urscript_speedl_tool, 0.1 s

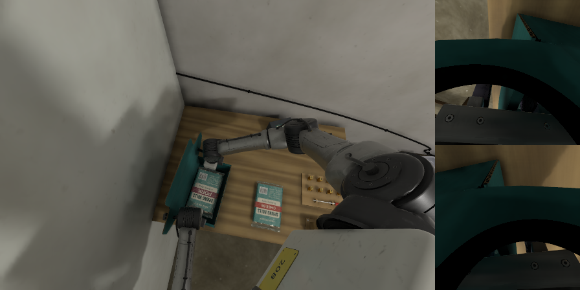R -21 865 289, 0 100 1, 28 -1 96, 39. L -94 867 36, 0 100 -1, 28 1 96, 39. Base. Head -49 66. Camera 917, 0 91 41, 100 0 0

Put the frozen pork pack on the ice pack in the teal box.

speedl(in_tool([-0.001, -0.001, 0.006, 0.00, 0.00, 0.00]), a=5) # right
rq_move(147) # right
speedl(in_tool([0.000, -0.001, 0.008, 0.00, 0.00, 0.00]), a=5) # left
rq_move(145) # left
set_base([0.000, 0.000, 0.00])
set_head([0.00, 0.00])
